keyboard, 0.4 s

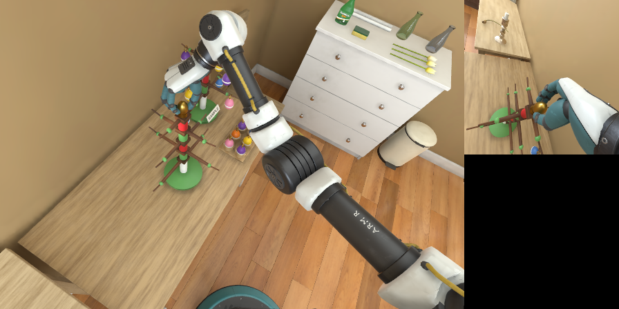R -49 503 447, 1 100 0, -93 0 -37, 21, tips 15 29 124, 23 64 125, 6 66 125, -10 41 62, -21 40 56. Base. Camera 904, 14 84 52, 99 -16 0

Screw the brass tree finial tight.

> i1 e37 x15 thumb 1 4 -3 index 0 -1 -1 middle 0 -1 -1 ring 0 0 -3 little 0 0 -2
